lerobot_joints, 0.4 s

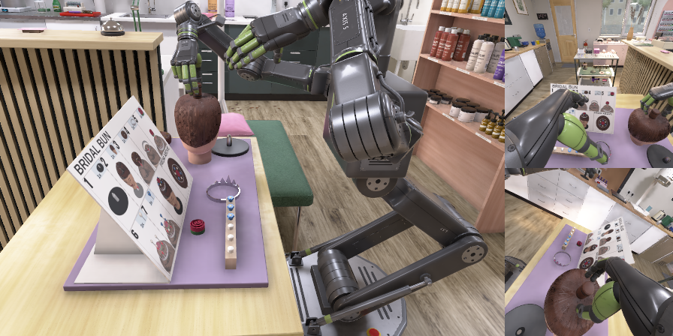R joints 93 27 -51 66 106 -102 -28, 510 -118 998, -16 2 -99, 17 98 0, 53, tips 15 13 124, 24 81 125, 6 81 125, -10 41 66, -22 39 59. L joints 120 52 -52 123 92 -103 106, 358 149 1139, 30 -53 -80, -92 -37 -10, 96, tips 15 12 123, 21 -106 124, 4 -106 125, -13 -107 122, -28 -104 102. Torso joints 232. Base. Camera 415 928 1285, -7 -88 -47, -100 6 3
{"right_j1.pos": 92.8, "right_j2.pos": 26.7, "right_j3.pos": -51.3, "right_j4.pos": 66.0, "right_j5.pos": 105.6, "right_j6.pos": -102.2, "right_j7.pos": -28.4, "right_grip.pos": 56, "right_thumb_x.pos": 14.8, "right_thumb_y.pos": 12.5, "right_thumb_z.pos": 124.0, "right_index_x.pos": 24.1, "right_index_y.pos": 80.9, "right_index_z.pos": 125.1, "right_middle_x.pos": 6.5, "right_middle_y.pos": 80.8, "right_middle_z.pos": 125.4, "right_ring_x.pos": -10.0, "right_ring_y.pos": 40.6, "right_ring_z.pos": 66.3, "right_little_x.pos": -21.6, "right_little_y.pos": 39.4, "right_little_z.pos": 59.5, "left_j1.pos": 119.5, "left_j2.pos": 52.2, "left_j3.pos": -51.9, "left_j4.pos": 123.3, "left_j5.pos": 91.6, "left_j6.pos": -102.7, "left_j7.pos": 105.7, "left_grip.pos": 100, "left_thumb_x.pos": 15.0, "left_thumb_y.pos": 12.0, "left_thumb_z.pos": 123.1, "left_index_x.pos": 21.1, "left_index_y.pos": -105.7, "left_index_z.pos": 124.2, "left_middle_x.pos": 4.0, "left_middle_y.pos": -106.2, "left_middle_z.pos": 125.3, "left_ring_x.pos": -12.6, "left_ring_y.pos": -106.9, "left_ring_z.pos": 121.5, "left_little_x.pos": -28.2, "left_little_y.pos": -104.4, "left_little_z.pos": 102.2, "t1.pos": 232.2, "forward.pos": 0.0, "left.pos": 0.0, "turn_left.pos": 0.0}

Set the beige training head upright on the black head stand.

{"right_j1.pos": 91.6, "right_j2.pos": 27.2, "right_j3.pos": -51.2, "right_j4.pos": 67.3, "right_j5.pos": 105.3, "right_j6.pos": -101.5, "right_j7.pos": -28.4, "right_grip.pos": 56, "right_thumb_x.pos": 14.7, "right_thumb_y.pos": 12.6, "right_thumb_z.pos": 124.0, "right_index_x.pos": 24.2, "right_index_y.pos": 81.1, "right_index_z.pos": 125.1, "right_middle_x.pos": 6.5, "right_middle_y.pos": 81.0, "right_middle_z.pos": 125.4, "right_ring_x.pos": -10.0, "right_ring_y.pos": 40.6, "right_ring_z.pos": 66.5, "right_little_x.pos": -21.4, "right_little_y.pos": 39.4, "right_little_z.pos": 59.5, "left_j1.pos": 119.6, "left_j2.pos": 52.2, "left_j3.pos": -51.9, "left_j4.pos": 123.3, "left_j5.pos": 91.6, "left_j6.pos": -102.8, "left_j7.pos": 105.7, "left_grip.pos": 100, "left_thumb_x.pos": 15.0, "left_thumb_y.pos": 11.9, "left_thumb_z.pos": 123.1, "left_index_x.pos": 21.1, "left_index_y.pos": -105.6, "left_index_z.pos": 124.2, "left_middle_x.pos": 4.0, "left_middle_y.pos": -106.2, "left_middle_z.pos": 125.3, "left_ring_x.pos": -12.6, "left_ring_y.pos": -106.9, "left_ring_z.pos": 121.5, "left_little_x.pos": -28.2, "left_little_y.pos": -104.4, "left_little_z.pos": 102.2, "t1.pos": 232.2, "forward.pos": -0.1, "left.pos": 0.0, "turn_left.pos": 0.0}
